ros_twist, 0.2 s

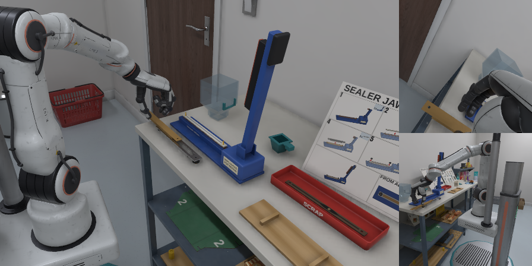R 448 332 62, 5 0 -100, 99 13 5, 38, tips 21 37 176, 34 96 178, 9 97 178, -14 58 94, -31 55 84. Base. Camera 98 -782 670, 37 77 -52, 90 -43 1

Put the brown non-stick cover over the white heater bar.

twist: {linear: {x: 0.000, y: 0.001, z: -0.079}, angular: {x: -0.01, y: 0.00, z: 0.04}}
gripper: {position: 0.038}
thumb: {thumb_x: 0.000, thumb_y: 0.000, thumb_z: 0.000}
index: {index_x: 0.000, index_y: 0.000, index_z: 0.000}
middle: {middle_x: 0.000, middle_y: 0.000, middle_z: 0.000}
ring: {ring_x: 0.000, ring_y: 0.000, ring_z: 0.000}
little: {little_x: 0.000, little_y: 0.000, little_z: 0.000}
cmd_vel: {linear: {x: 0.000, y: 0.000}, angular: {z: 0.00}}
